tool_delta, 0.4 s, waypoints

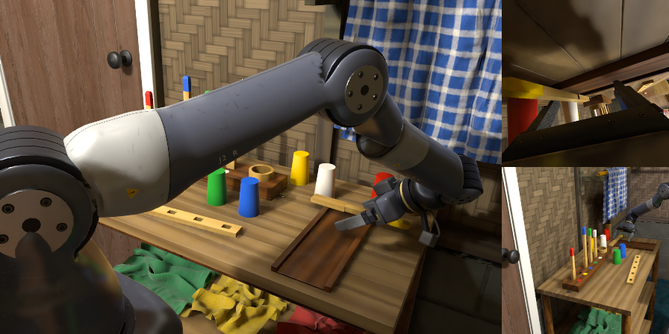R 229 438 760, -58 63 53, -66 2 -75, 104. Base. Camera 466, 1 40 92, 100 -2 0

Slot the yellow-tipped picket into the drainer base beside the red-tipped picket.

R502500502500500500460 B500500500
